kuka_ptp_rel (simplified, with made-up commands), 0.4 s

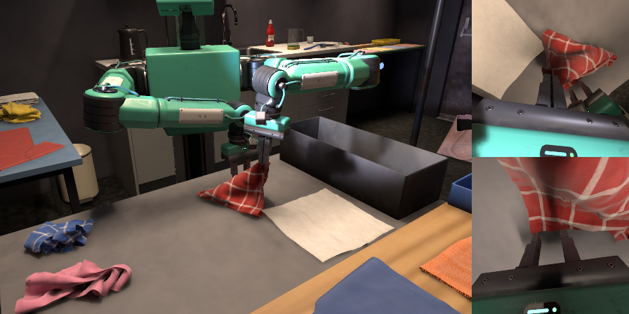R joints 92 5 -100 111 86 -80 85, 402 96 34, 3 2 -100, 35 -94 -1, 33. L joints 99 38 -91 107 101 -90 30, 536 127 154, -4 -6 -100, -64 -77 7, 2. Torso joints 455. Base. Camera 1364 -139 534, -90 20 -40, 23 97 -2

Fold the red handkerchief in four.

R: PTP_REL {A1 -0.32, A2 -0.68, A3 0.03, A4 -2.14, A5 0.05, A6 0.03, A7 -1.44}
L: PTP_REL {A1 -2.02, A2 1.39, A3 1.78, A4 -2.25, A5 4.44, A6 0.77, A7 -3.29}
L: GRIP(0.0)
